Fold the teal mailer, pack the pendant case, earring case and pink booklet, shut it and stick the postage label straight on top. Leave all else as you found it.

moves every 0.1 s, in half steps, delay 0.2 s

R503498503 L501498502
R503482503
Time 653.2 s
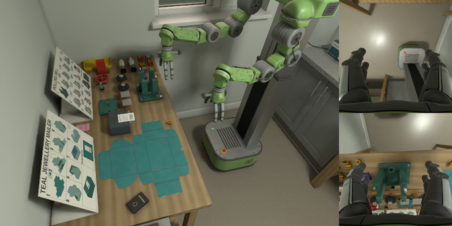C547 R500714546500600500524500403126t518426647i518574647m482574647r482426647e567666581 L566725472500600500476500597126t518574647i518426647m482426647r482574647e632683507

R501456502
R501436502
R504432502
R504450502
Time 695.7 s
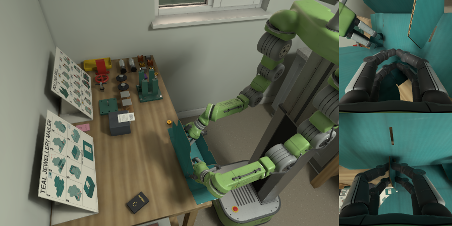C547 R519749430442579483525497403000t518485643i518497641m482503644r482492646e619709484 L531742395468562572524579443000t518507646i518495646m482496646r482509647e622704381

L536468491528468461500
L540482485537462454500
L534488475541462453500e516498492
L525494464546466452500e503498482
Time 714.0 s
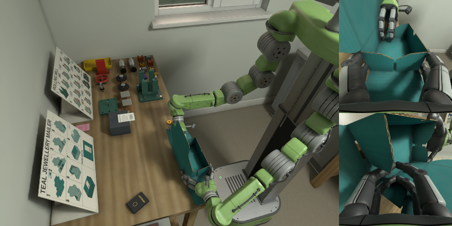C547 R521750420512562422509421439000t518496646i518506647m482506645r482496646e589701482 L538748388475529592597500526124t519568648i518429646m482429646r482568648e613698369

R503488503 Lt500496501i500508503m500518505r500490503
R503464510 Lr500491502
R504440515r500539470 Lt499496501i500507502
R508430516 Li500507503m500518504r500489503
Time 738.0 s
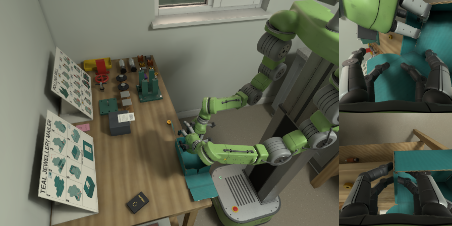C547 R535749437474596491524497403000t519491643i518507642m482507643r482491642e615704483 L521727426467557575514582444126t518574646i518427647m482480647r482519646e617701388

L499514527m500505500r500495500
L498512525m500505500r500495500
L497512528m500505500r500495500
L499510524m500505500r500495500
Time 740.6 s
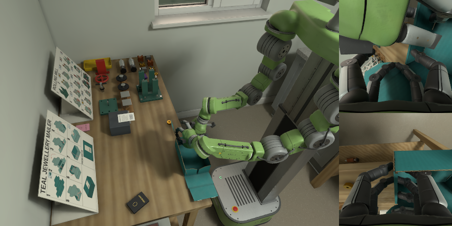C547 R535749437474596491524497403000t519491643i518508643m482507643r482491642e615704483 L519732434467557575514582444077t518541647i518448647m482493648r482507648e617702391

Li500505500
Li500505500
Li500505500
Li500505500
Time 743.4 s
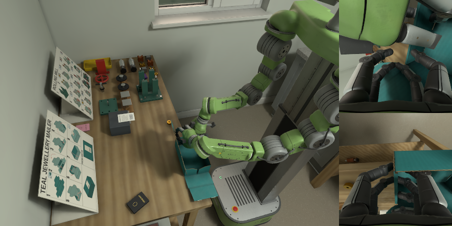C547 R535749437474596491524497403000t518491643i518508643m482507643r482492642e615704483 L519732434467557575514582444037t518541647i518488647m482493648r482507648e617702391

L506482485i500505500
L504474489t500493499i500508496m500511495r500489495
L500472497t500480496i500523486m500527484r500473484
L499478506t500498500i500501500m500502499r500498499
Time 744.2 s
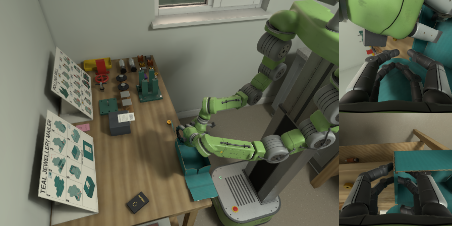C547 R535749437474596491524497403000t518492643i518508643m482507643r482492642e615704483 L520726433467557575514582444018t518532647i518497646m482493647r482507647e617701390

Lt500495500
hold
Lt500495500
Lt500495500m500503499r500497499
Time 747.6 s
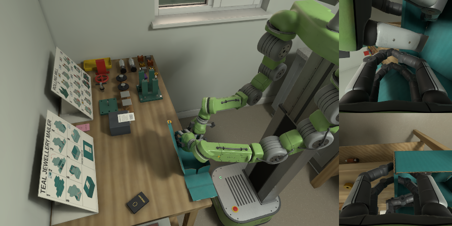C547 R535749437475596491524497403001t519492642i518509643m482508643r482492642e615704482 L519738434467557575512582444000t518498642i518491648m482492648r482500643e616703390

Rt500505498i500496499m499490496r499514493
Rt500504498i500497499m499490496r500513494
R503506500m499491496r500512494
Rt500504498i500498499m499492496r500511494
Rt500503499m499492497r500511495
Rm499492497r500510495
Rt500502499i500499500m499494498r500507497
Rt500501499m500498499r500502499
Rt500499500i500501500m500501500r500499500
Rt500499500i500501500r500499500
Rt500498500i500502500m500502500r500499500
Rt500498500i500503500m500503500r500498500
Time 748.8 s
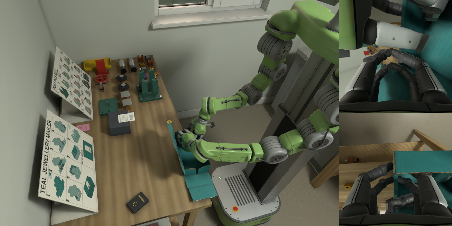C547 R535749437474596491524497403004t518490643i518510644m482510644r482489643e615704482 L519738434467557575512582444000t518498642i518491648m482492648r482499643e616703390

R502502499t500497500i500504500r500498500
Rt500499500i500504500r500498500
Rr500499500
Ri500503500r500501500
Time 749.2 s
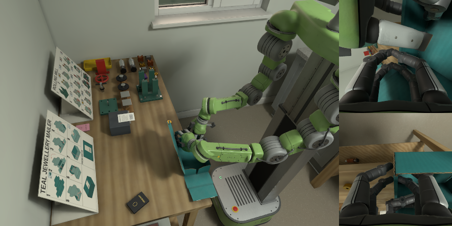C547 R535749437475596491524497403009t518487643i518513644m482512644r482487643e615704482 L519738434467557575512582444000t518498642i518491648m482492648r482499643e616703390

Rr500501500 L505516503
L505492503
L511468494500498500500t500482488i500543468m500543468r500467476
L527452460504496502500t500491493i500530480m500530480r500480486
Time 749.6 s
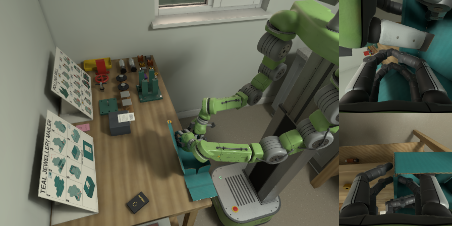C547 R535750437474596491524497403012t518487643i518515644m482513644r482488643e615704482 L519737434467558575513581443000t518500643i518492648m482492648r482500644e616703390

Rt500497501i500502501m500505501r500497501 L546452421507494502500t500510500i500503495m500503494r500506499
Rt500495503i500503502m500506502r500494503 L558470398510494502500t500521502i500484499m500485498r500523502
Rt500494503i500504502m500507502r500493503 L558486392510494502500t500519503i500481501m500484500r500523504
Rt500495502 L557496390508494501500m500485502r500518503
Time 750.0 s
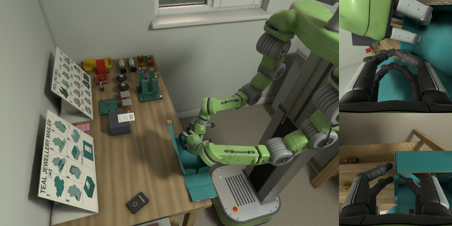C547 R535750437474596491524497403016t518485644i518517645m482516645r482485644e616704483 L526729420463554576514584447002t518511644i518493644m482491645r482507643e625703387

Rt500497501i500502501r500497501 L554496390508494501500
L553496391508494501500i500497500
Rt500499501 L556498392508494501500
Ri500501500r500499500 L558504395508494501500
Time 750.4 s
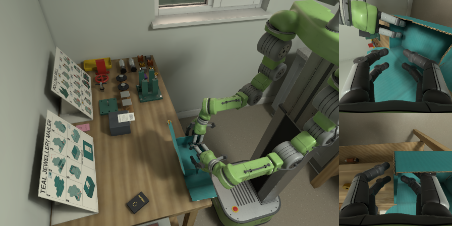C547 R535750436474596491524497403024t518480646i518520646m482520646r482481646e616704483 L536728400459549577516587453031t518524647i518476647m482477647r482524647e631704385

Rt500499500m500501500 L561516398508494501500
L563534404508494501500
L565550410508494501500
L566560414507494499500
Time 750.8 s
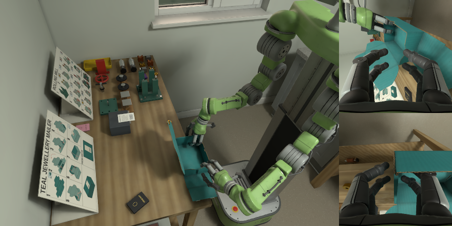C547 R535750436474596491524497403025t518479647i518521646m482521646r482480646e616704483 L548729378455544578517590459032t518524647i518476647m482476647r482525646e634704380

L566560417507494499500
L561564421508494501500
L550574432508494501500
L525594464506492501500
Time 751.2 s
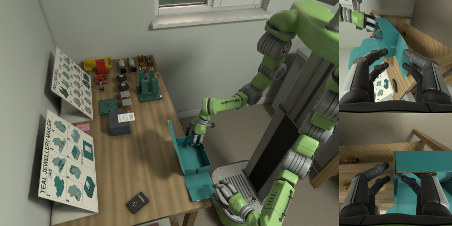C547 R535750436474596491524497403026t518479646i518521646m482521646r482479646e616704483 L563743358451538578518593467032t518524647i518476647m482476647r482525646e635704372

L501600494506492501500
L495566507
L498522504
hold
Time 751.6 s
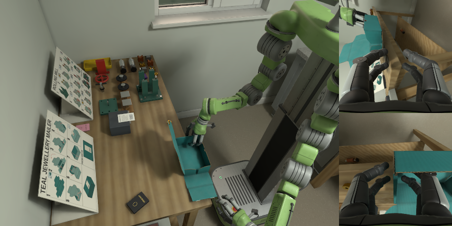C547 R535750436474596491524497403026t518479646i518521646m482521646r482479646e616704483 L565761354447533578518595473032t518524647i518476647m482476647r482525646e633707365

hold
hold
hold
R500500503 L498500501
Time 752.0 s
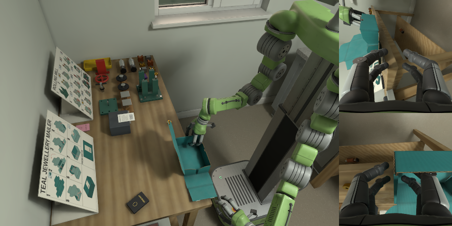C547 R535750436474596491524497403026t518479646i518521646m482521646r482479646e616704483 L565761354447534578519594472032t518524647i518476647m482476647r482525646e633707366

R501500504
hold
hold
R501494502
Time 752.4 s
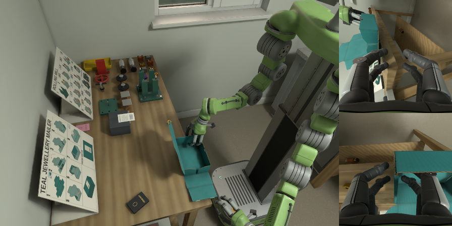C547 R535750437474596491524497403026t518479646i518521646m482521646r482479646e616704483 L564761354447534578519594472032t518524647i518476647m482476647r482525646e633707366

R497468500
R493440498 L501498502
R490426498e476484486
R489430499497502497500e470484483
R487452503485520482500
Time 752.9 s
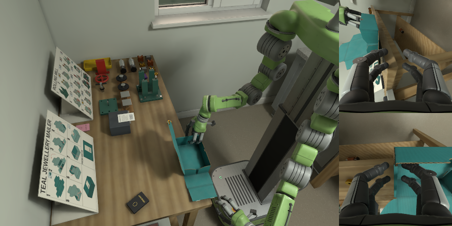C547 R534741436474596491524497403026t518479646i518521646m482521646r482479646e613702481 L564761354447534578519594472032t518524647i518476647m482476647r482525646e633707366

R486478509470538467500
R486492511463548458500
R487492513460550458500
R489492515460548458500
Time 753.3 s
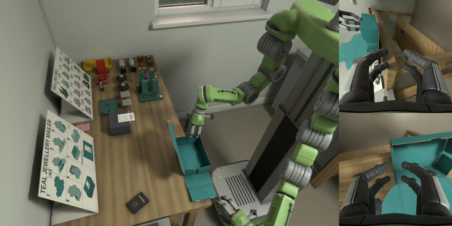C547 R532734436483597483509485402026t518479646i518521646m482521646r482479646e607698480 L564761354447534578519594472032t518524647i518476647m482476647r482525646e633707365

R491496518458548459500
R494498524455546462500
R497500528452544461500
R499504530451542463500
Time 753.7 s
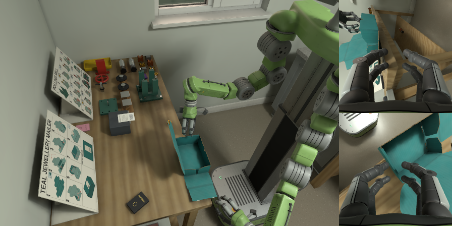C547 R530732438502591458467461414026t518479646i518521646m482521646r482479646e601693482 L564761354447534578519594472032t518524647i518476647m482476647r482525646e633707366

R499506530452542461500
R498512525456538453500
R497518521460530445500
R494522518463526443500
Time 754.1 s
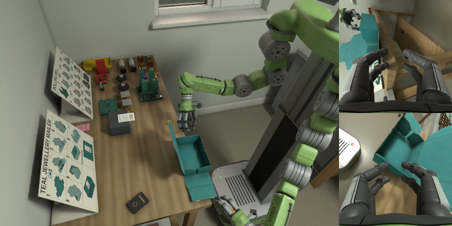C547 R529732443507569428431451446026t518479646i518521646m482521646r482479646e602693488 L564761354447534578519594472032t518524647i518476647m482476647r482525646e633707366

R496526517466524440500
R495546509473520439500
R495562504483512442500
R498546501492506462500
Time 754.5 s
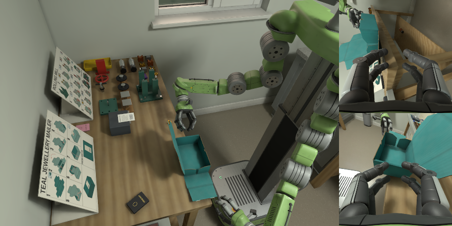C547 R528737446514539409405479476026t518479646i518521646m482521646r482479646e591693493 L564761354447534578519594472032t518524647i518476647m482476647r482525646e633707366

hold
hold
R504496499501500502500
Rm500501501r500499501
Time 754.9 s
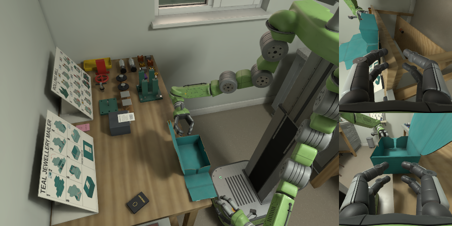C547 R527745446519529406402500481026t518479646i518521646m482521646r482479646e585693494 L564761354447534578519594472032t518524647i518476647m482476647r482525646e633707366

Rt500488503i500512503m500512503r500487503
Rt500459502i500540502m500540502r500460502
R501500502t500437492i500563493m500565491r500435491
Rt500439482i500563482m500566481r500434481
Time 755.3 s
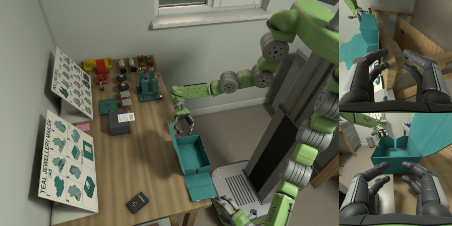C547 R528744446518530406402500481030t518476647i518523647m482524647r482477647e585693494 L565761354447534578519594472032t518524647i518476647m482476647r482525646e633707366

Rt500460480i500547479m500546479r500454479
Rt500480486
hold
hold
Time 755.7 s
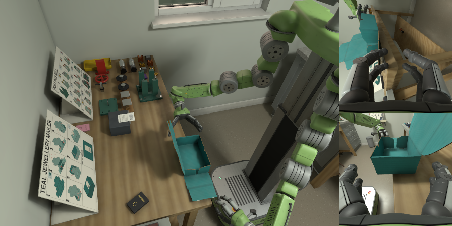C547 R528744446518530406402500481126t518406634i518597633m482598633r482403633e585693494 L564761354447534578519594472032t518524647i518476647m482476647r482525646e633707366

Rt500499498
Rt500501500i500499500r500501501
R504504486t500506505i500493504m500493504r500507504
R509510464t500512510i500487508m500487508r500513509
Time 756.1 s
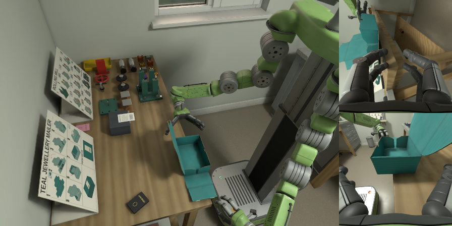C547 R528744446518530406402500481126t518399628i518602629m482602629r482399629e585693494 L564761354447534578519594472032t518524647i518476647m482476647r482525646e633707366

R513514447t500511508i500488507r500512508
R512516443497500500500t500508506i500496502m500496502r500504502
R511512457i500497501m500497502r500502501
R506506482500500500500t500501500i500496502m500496502r500505502
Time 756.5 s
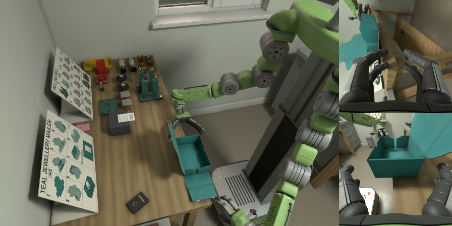C547 R529746440519530406402500480126t518409636i518591636m482592635r482409636e586695491 L564761354447534578519594472032t518524647i518476647m482476647r482525646e633707366

R502500499t500504502i500489506m500489506r500512506
Rt500502501i500499501m500498501r500502501
Rt500509505i500490505m500489505r500511505
Rt500500501i500502500m500501500r500497499
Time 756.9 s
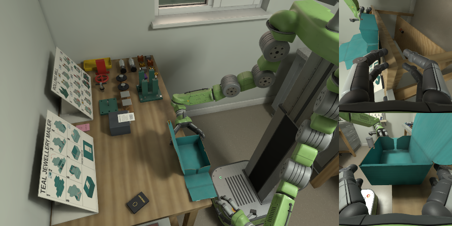C547 R530748434519529406402500480126t518413638i518586638m482586638r482415639e587696489 L564761354447534578519594472032t518524647i518476647m482476647r482525646e633707366

Rt500504503i500496503m500496503r500503503
Rt500507505i500493505m500495505r500505505
Rt500511506i500489506m500492506r500509506
Rt500510504i500489504m500490504r500511504
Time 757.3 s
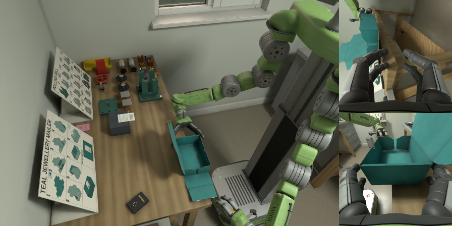C547 R530748434519529406402500480126t518418642i518582642m482582641r482418642e587696489 L564761354447534578519594472032t518524647i518476647m482476647r482525646e633707366

Rt500504500i500501499m500493502
Rt500499499i500495502m500492503r500507503
Rt500511503i500475506m500474506r500526506
Rt500525505i500454506m500453505r500547505
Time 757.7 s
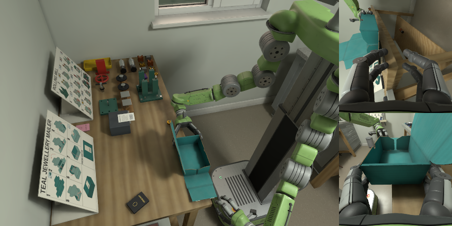C547 R530748434519529406402500480126t518428646i518574645m482572646r482428647e587696489 L564761354447534578519594472032t518524647i518476647m482476647r482525646e633707366

Rt500528505i500454504m500451503r500551503
Rt500521504i500464505m500459504r500544504
Rt500517504i500471505m500465505r500537505
Rt500513503i500476505m500470505r500532505
Rt500511503i500480505m500475505r500527505
Rt500508503i500483505m500478505r500524505
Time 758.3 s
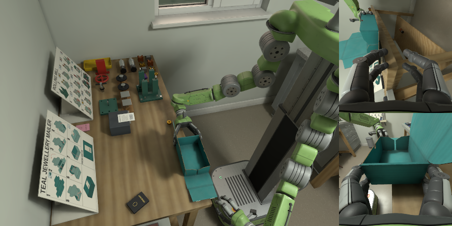C547 R530748434519529406402500480125t518429646i518570647m482569648r482430648e587696489 L564761354447534578519594472032t518524647i518476647m482476647r482525646e633707366

Rt500507502i500485504m500481504r500521505
Rt500506502i500487504m500482504r500519505
Rm500483504
Rr500520505
Rr500521505
hold
Rt500508502i500486504m500481504r500522505
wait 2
R496498498500496500500
R487498497500492500500
R485500497500492500500t500507503i500487504m500482505
R485500497500492500500
hold
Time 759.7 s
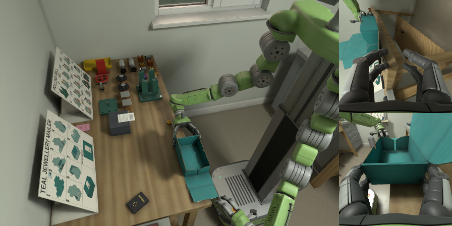C547 R528748433523529407403500476125t518429646i518570647m482569648r482430648e582694489 L564761354447534578519594472032t518524647i518476647m482476647r482525646e633707366

Rt500509503i500485504m500480504r500524505
Rt500512503i500481504m500476504r500528505
Ri500479505m500474505r500529505
R501498502t500512503 L501502502
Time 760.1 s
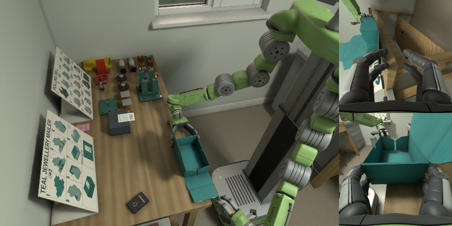C547 R527748433525529408403500474126t518428647i518570647m482569648r482430648e579693489 L564761354447534578519594472032t518524647i518476647m482476647r482525646e633707366

Rt500511503i500480505m500475505r500527505 L500522510500496500500
Rt500510503i500481505m500476505r500526505 L501538520500492500500
L498526533
Ri500483504m500477504r500525505 L495496535499498498500
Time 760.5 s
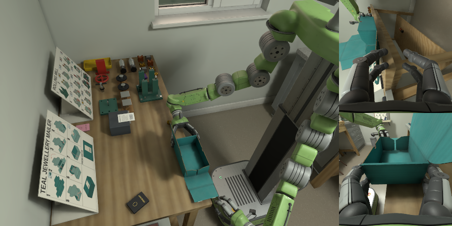C547 R527748433525529408403500474125t518429647i518570647m482569648r482430648e579694489 L564765356445534576520594473032t518524647i518476647m482476647r482525646e634708367

Rt500509502 L495462525499506498500
L496438511497516500500
Rm500478505r500524505 L495428507491526502500
Rt500508503i500485504m500480505 L492432509488530505500e480484491
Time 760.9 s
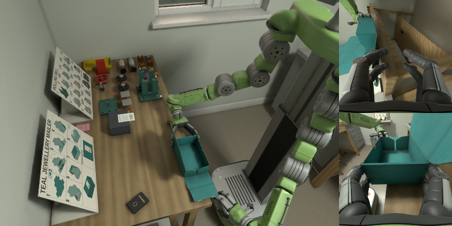C547 R527748433525529408403500474125t518429646i518570647m482569648r482430648e579693489 L563762361447535577520594471032t518524647i518476647m482476647r482525646e635709371

Ri500486504m500481505r500522505 L489438515485532510500
Rt500507503i500487504m500482505r500521505 L486444517483532511500m500499500
Rm500481504r500522505 L484450521482532512500
Rt500509502i500484504m500478504r500525505 L479458525480528514500
